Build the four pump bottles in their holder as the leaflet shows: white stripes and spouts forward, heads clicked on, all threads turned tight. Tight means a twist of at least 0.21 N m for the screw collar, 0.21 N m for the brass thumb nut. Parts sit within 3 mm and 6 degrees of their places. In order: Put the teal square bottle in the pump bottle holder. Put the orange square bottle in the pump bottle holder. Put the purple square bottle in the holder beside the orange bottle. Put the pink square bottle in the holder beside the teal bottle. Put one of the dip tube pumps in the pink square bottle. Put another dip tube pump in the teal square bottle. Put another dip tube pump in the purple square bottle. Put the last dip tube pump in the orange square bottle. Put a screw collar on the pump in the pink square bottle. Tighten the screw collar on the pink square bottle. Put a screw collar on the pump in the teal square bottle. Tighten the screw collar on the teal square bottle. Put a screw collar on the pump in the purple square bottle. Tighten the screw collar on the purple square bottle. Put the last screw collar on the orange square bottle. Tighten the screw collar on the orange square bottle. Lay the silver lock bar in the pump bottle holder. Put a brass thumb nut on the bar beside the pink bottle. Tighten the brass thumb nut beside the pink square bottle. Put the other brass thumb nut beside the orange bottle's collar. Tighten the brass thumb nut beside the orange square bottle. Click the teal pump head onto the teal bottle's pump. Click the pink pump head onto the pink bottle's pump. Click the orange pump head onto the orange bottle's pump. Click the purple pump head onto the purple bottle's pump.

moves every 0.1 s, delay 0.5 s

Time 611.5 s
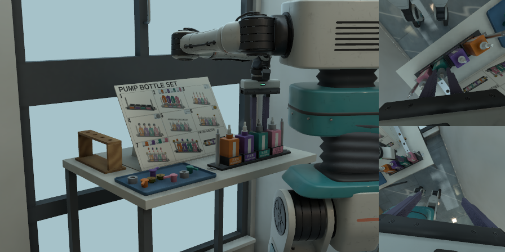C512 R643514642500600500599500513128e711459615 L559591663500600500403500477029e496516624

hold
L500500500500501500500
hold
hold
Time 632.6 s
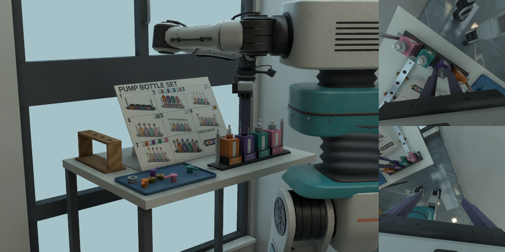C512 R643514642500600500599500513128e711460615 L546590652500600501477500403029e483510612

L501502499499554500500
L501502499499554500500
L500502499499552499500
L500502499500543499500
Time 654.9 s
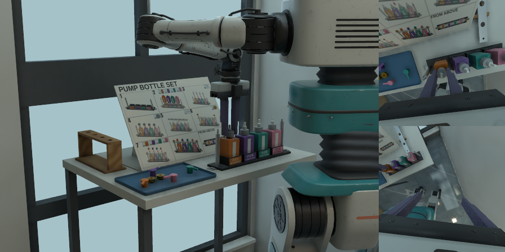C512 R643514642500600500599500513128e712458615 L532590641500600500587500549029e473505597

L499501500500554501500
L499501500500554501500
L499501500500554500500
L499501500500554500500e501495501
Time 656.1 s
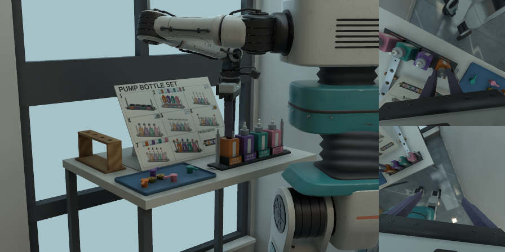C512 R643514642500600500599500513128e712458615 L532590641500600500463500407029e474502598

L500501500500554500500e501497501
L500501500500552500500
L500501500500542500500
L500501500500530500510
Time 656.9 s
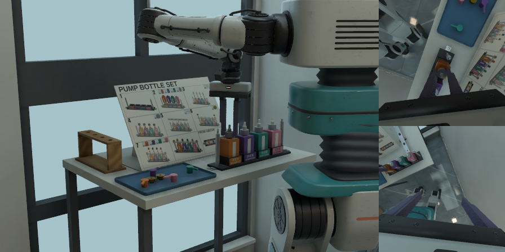C512 R643514642500600500599500513128e711459615 L532590641500600500406500533029e474501598

hold
L500500500500497500500
L500500500500488500500
L500499501500475500500e500496501
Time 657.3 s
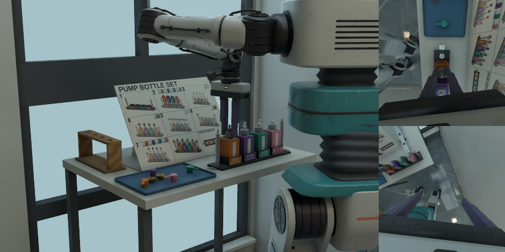C512 R643514642500600500599500513128e711459615 L532590641500600500425500566029e474501598

L500499501500460500500
L500500500500450500500
L500501499500445500500
L500500500500443500500e499500499
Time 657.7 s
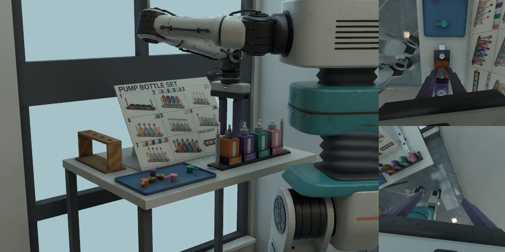C512 R643514642500600500599500513128e711459615 L532591641500600500424500565039e474501598

L500500500500443500500
L500500500500444500500
L500500500500444500500
L500500500500444500500e500502499
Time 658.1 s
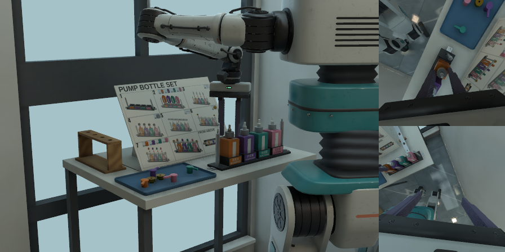C512 R643514642500600500599500513128e712458615 L532590641500600500401500515039e474501599

Re499502499 L500500500501443500500
L501499500501443500500
L501500500500444500500
L499501500500444500500
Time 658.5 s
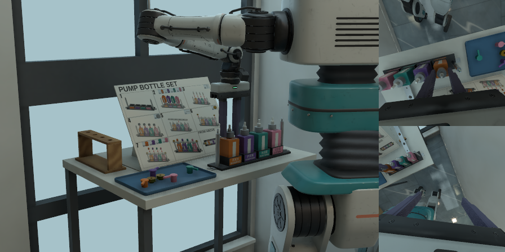C512 R643514642500600500599500513128e712458615 L532590641500600500424500435039e474502598

L500500500500444500500
L500500500500443500500e499500499
L500500500500443500500
L500500500500444500500
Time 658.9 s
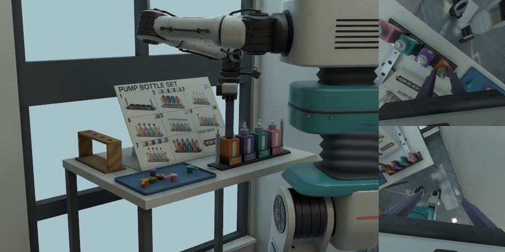C512 R643514643500600500599500513128e711458615 L532590641500600500500500400039e474502598

L500501500500444500500
L500500500500444500500e501502500
L500500500500443501500
L500500500500443501500
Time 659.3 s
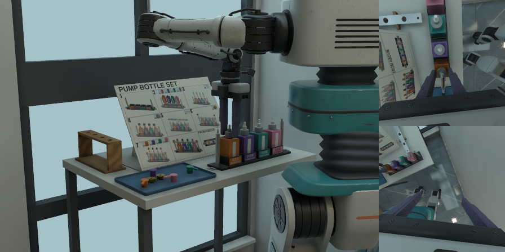C512 R643514642500600500599500513128e712458615 L532590641500600500568500426039e474503598

L500500500501444500500e500500499
L500500500501444500500
L500500500500444500500
L500500500500445500500
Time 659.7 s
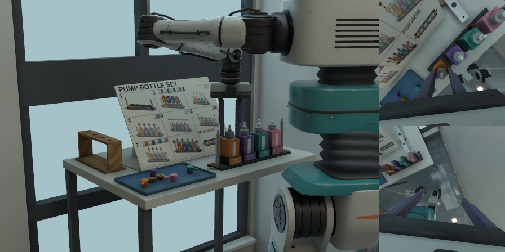C512 R643514642500600500599500513128e712459615 L532591641500600500599500514039e473505598

L500500500500455500500e500501500
L500500500500468500461
L500500500500483500500
hold
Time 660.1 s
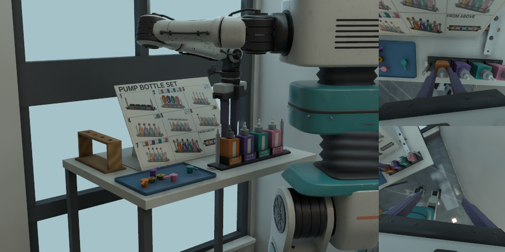C512 R643514642500600500599500513128e712458615 L532590641500600500554500584039e473505597

hold
hold
hold
hold
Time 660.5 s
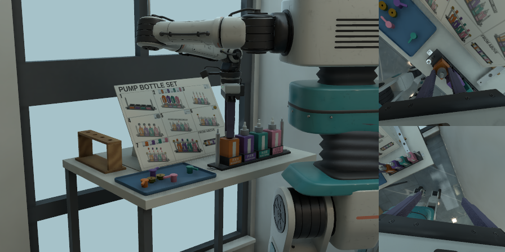C512 R643514642500600500599500513128e712458615 L532590641500600500489500599039e473506597

hold
L500500500500511500500
L500500500500524500500
L500500500500538500500e500497501
L500500500500548500500
L500500500500553500500
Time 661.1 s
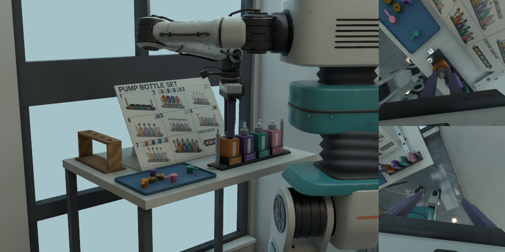C512 R643514642500600500599500513128e712458615 L532591641500600500485500599029e473506597

L500500500500554500500e500498501
L500500500500554500500
L500500500500554500500
Re500501500 L499500500500553500500e501496501
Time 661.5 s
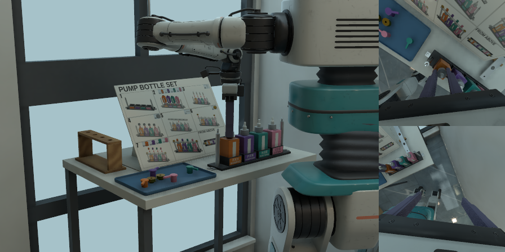C512 R643514642500600500599500513128e712458615 L532591641500600500519500598029e473506597

L499500500500553500500
L500500500500554500500
L500500500500554501500
L500500500500554501500e501497502
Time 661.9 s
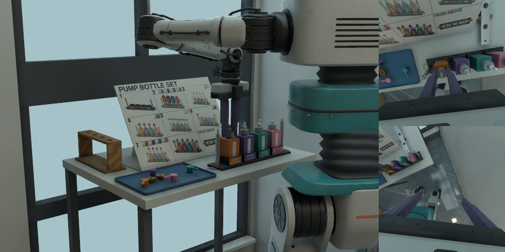C512 R643514642500600500599500513128e712458615 L532591641500600500584500554029e473505597

L499500500500554500500
L499500500500553500500
L499501500500553500500e502496502
L500501500500554501500
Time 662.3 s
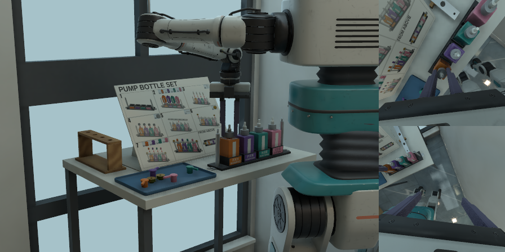C512 R643514642500600500599500513128e712458615 L532591641501600500597500476029e473504597

L500500500500554501500
L499500500500554500500
L499500500500552500500
L500500500500542501500e501498502
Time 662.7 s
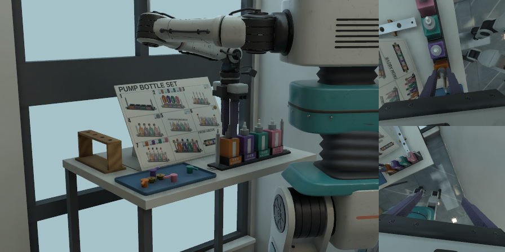C512 R643514642500600500599500513128e712458615 L532591641501600500549500413029e473504598

L500500500500530501510
L500500500500516500500
L500500500500506500500
hold
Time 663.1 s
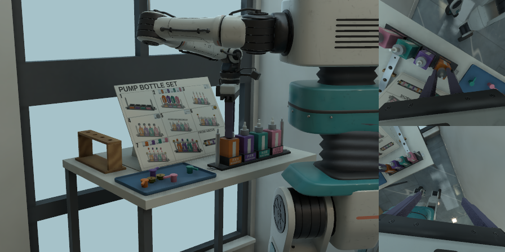C512 R643514642500600500599500513128e712458615 L532591641500600500469500405029e474503598

hold
hold
L500500500500498500500
L500500500500492500500
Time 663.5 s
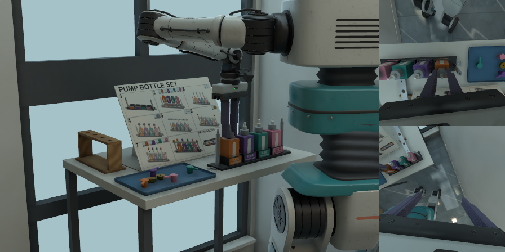C512 R643514643500600500599500513128e712459615 L532591641500600500430500429029e474502598

L500500500500485500500
L500500500500476500500
L500500500500470500500e501499501
L500500500500474500500
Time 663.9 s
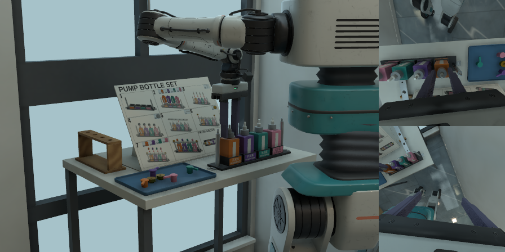C512 R643514642500600500599500513128e712459615 L532591641500600500429500430039e474502598

L500500500500481500461
L500500500500490500500
L500500500500497500500
hold
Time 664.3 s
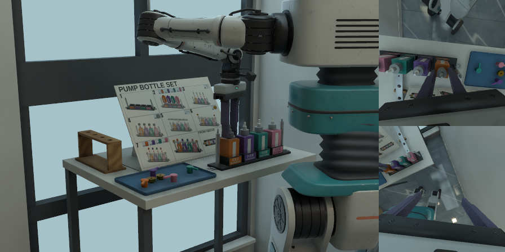C512 R643514642500600500599500513128e712459615 L532591641500600500446500416039e474503598

hold
hold
hold
hold
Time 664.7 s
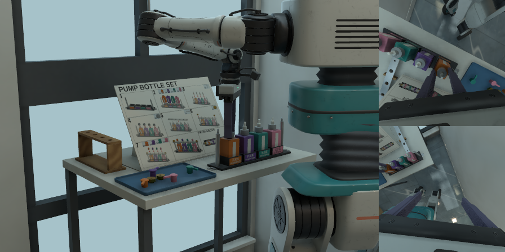C512 R643514642500600500599500513128e712459615 L532591641500600500473500404039e474503598

L500500500500510500500
L500500500500519500500
L500500500500522500500
L500500500500523500500
L500500500500523500500e501497501
L500500500500523500500
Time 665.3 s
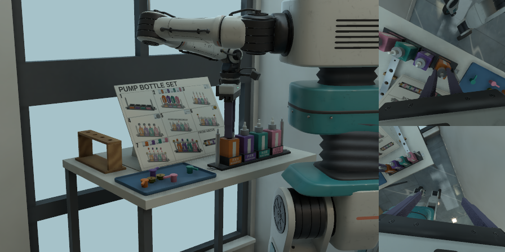C512 R643514642500600500599500513128e712459615 L532591641500600500474500404028e474503598

L500500500500523500500
L500500500500522500500
L499500500500517500500
L499500500500511500500
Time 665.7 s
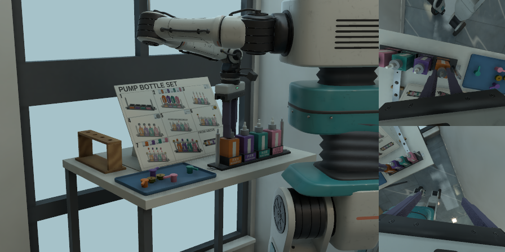C512 R643514642500600500599500513128e712459615 L532591641500600500445500417028e474503598

L500500500500508500500
L500500499500508500500
L500500499500509500500
L500500500500499500500
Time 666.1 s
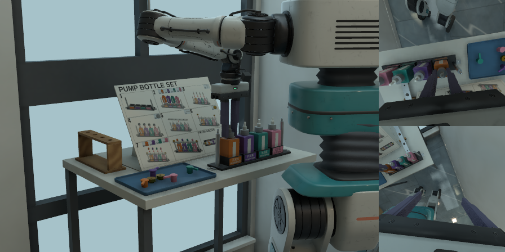C512 R643514642500600500599500513128e711459615 L532591641500600500420500440029e474502598

L500500500500496500500
hold
hold
hold
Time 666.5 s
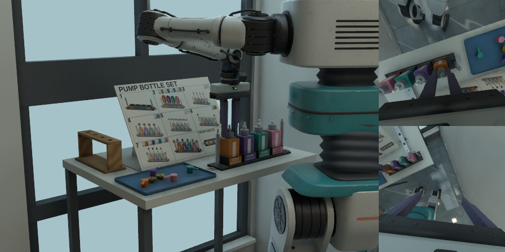C512 R643514642500600500599500513128e711459615 L532591641500600501413500451028e474502598

L500500500500508500500
L500500500500518500500
L500500500500525500500
L500500500500531500500
L500500500500533500500
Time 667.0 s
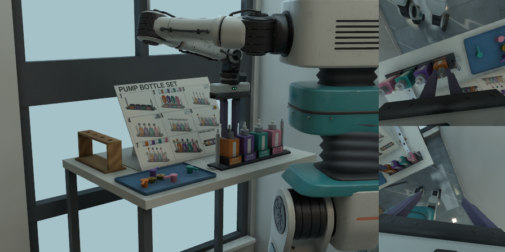C512 R643514642500600500599500513128e711459615 L532591641500600500413500451028e474502598

L500500500500532500500e501497501
L500500500500528500500
L500500500500523500510
L500500500500513500500
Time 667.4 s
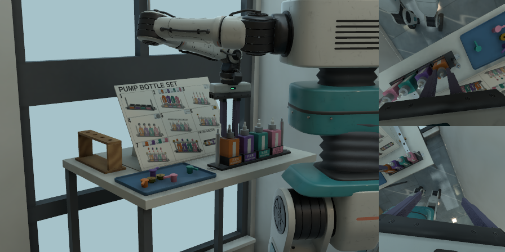C512 R643514642500600500599500513128e711459615 L532591641500600501405500470029e474503598

hold
hold
hold
hold
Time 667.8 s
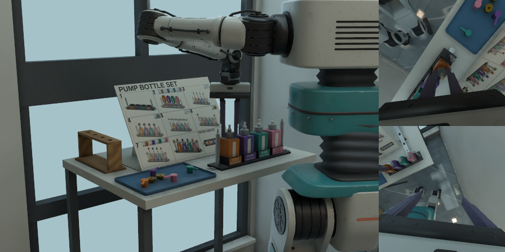C512 R643514642500600500599500513128e711459615 L532591641501600501401500515029e474502598

hold
hold
L500490500
L500478501500498500504
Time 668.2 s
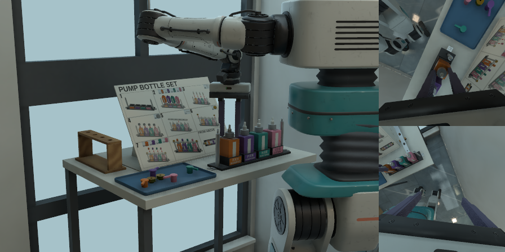C512 R643514642500600500599500513128e711459615 L532591641501600500403500525038e474502598

L500467507499488500500
L501462513497477501500
L502469521496465500500e510483514
L503481526495455499500
L503490528495451499500
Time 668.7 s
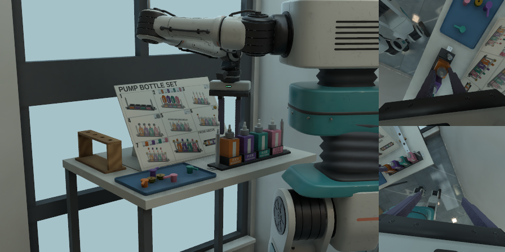C512 R643514643500600500599500513128e711459615 L532588641501600501403500526039e474501598

L504496529496451498500
L505498529496452497500e510499514
L505498529497452497500e509496511
L504497530498451497500
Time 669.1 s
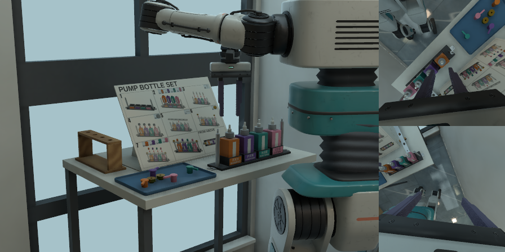C512 R643514642500600500599500513128e711459615 L533574648501600497401501484043e476495600

L504497531499451496500
L504498532500451495500
L503498532501451495500
L503497532502451495500e503494502
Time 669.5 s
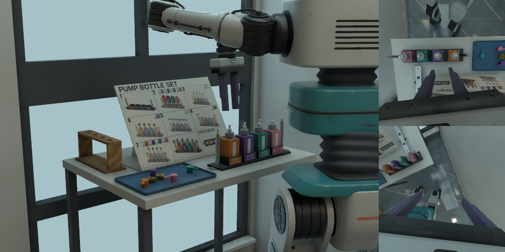C512 R643514642500600500599500513128e711459615 L534572659508599493431500427043e481494607

L503497533503451496500
L502497533503451496500
L501497533504451497500
L500497533505451498500
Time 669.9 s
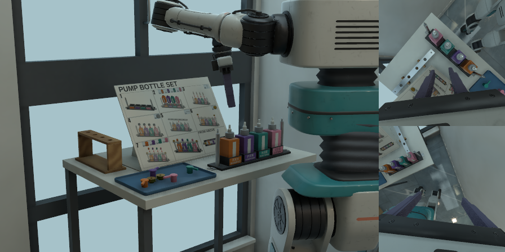C512 R643514642500600500599500513128e711459615 L536571675518598501509500400043e483494611

L499497532505451498500
L498498531505451499500
L498499532506451500500e531490522
L497509530506452501500e539494526
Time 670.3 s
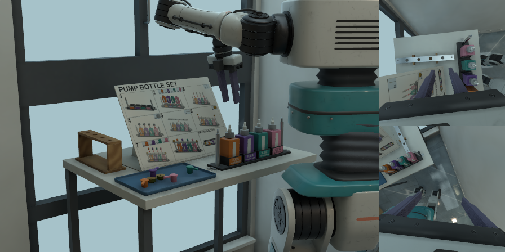C512 R643514642500600500599500513128e711459615 L537569689517597518574500433043e486492613

L497520527505455502500
L498534519504466502500
L499542511503478501500
L499545505502489500500
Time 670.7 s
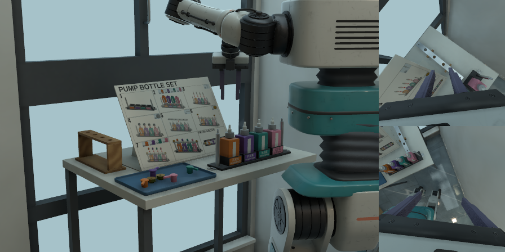C512 R643514642500600500599500513128e711459615 L536568703500595532600500501043e494488620

L499544502501496500500
L499542500
L500539499500500500500
L500531499
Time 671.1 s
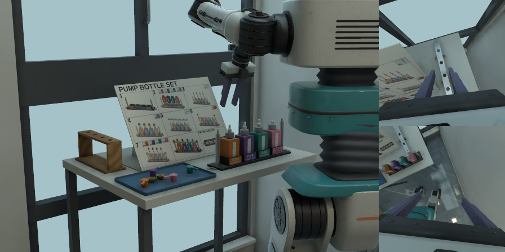C512 R643514643500600500599500513128e711459615 L536579713478592531583500556043e511490631

L500521500
L500510500
hold
hold
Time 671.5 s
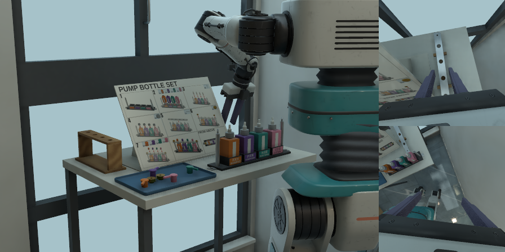C512 R643514642500600500599500513128e711459615 L535598714476592531579500561043e516502635

L500505499
L500511499
L500514499
L500513500
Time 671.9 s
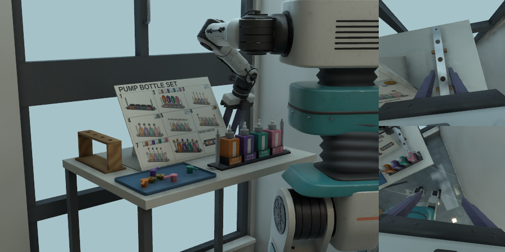C512 R643514642500600500599500513128e711459615 L535606714476592531579500561043e518508636

L500512500
L500510500
hold
hold
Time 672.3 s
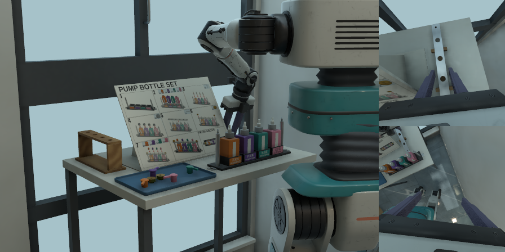C512 R643514642500600500599500513128e711459615 L535609714476592531579500561043e519510636

L500500500500500500460
L500500500500500500460
L500500500500500500460
hold
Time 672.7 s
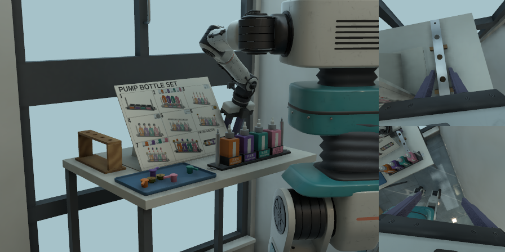C512 R643514642500600500599500513128e711459615 L535614714476592531579500561043e520513636

hold
L500500500500500500490
L500500500500500500490
L500500500500500500490
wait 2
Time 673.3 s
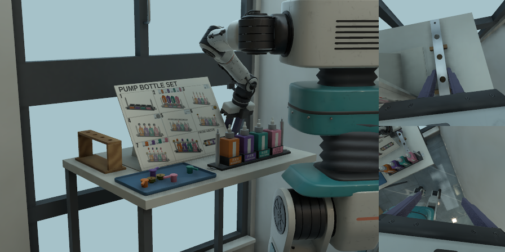C512 R643514642500600500599500513128e711459615 L535614714476592531579500561031e520514636

L500488500
L500474500
L500457501
L501445499500501500500
L501439494500505500500
L502441486499512500500
L504452472499525501500
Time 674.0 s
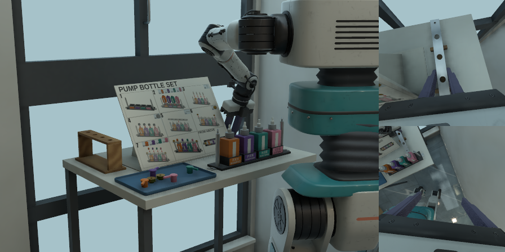C512 R643514643500600500599500513128e711459615 L535610714476592531579500561031e519512636

L508466458500537500500
L510482447499545500500
L511493441499550500500e451496455
L511499439499552500500e456502453
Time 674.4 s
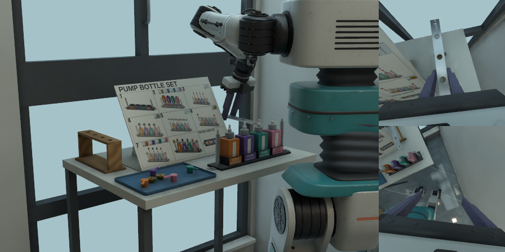C512 R643514643500600500599500513128e711459615 L536587712478592533583499556031e513498633

L511501439498550500500e463509456
L510502446499544500500e473511464
L508504456499536499500
L505508470499525499500
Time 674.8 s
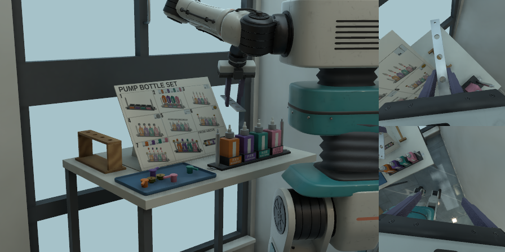C512 R643514642500600500599500513128e711459615 L539574696495592539599500511031e493487619

L503511482499514500500
L502508492499506500500
L500503498500502500500
hold
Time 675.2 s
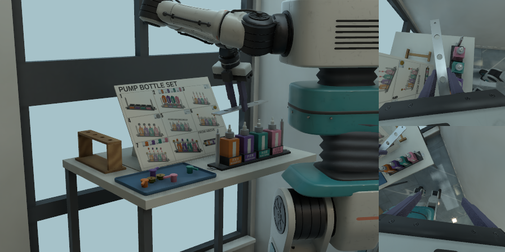C512 R642514642500600500599500513128e712459615 L544574669524592531577501437031e476490599

hold
Re499504499 L503500497e500504498
L505500494
L506500493
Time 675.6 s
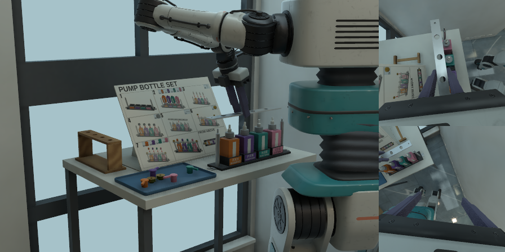C512 R643514643500600500599500513128e712459615 L545577662530592525564500423031e473493595

L506500493
L506502492
L506502492
L505503493
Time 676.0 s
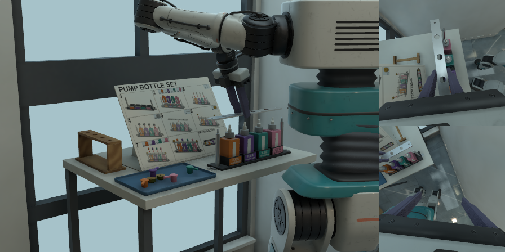C512 R643514642500600500599500513128e711459615 L546578661530592525564500423031e473494595

L504504495
L503505497
L502506498
L501506499
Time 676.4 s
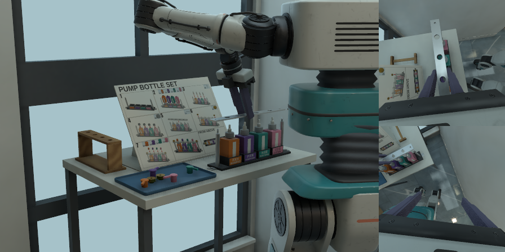C512 R643514642500600500599500513128e711460614 L548578658530592525564500423031e473494594

L500506500
L499506500
L499506500
L500506500
